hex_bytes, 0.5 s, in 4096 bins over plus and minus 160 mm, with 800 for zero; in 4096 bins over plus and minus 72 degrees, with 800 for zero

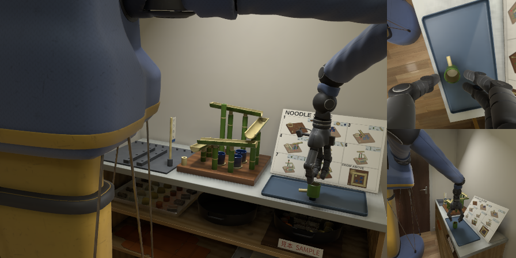R 450 442 1136, 0 100 0, 67 0 74, 52, tips 0 -38 177, 15 37 178, -15 37 178. Base. Camera 1341, 1 24 97, 100 -3 0

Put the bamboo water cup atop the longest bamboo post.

7FE80C99C801800815A85800800800800800800800800800800800800
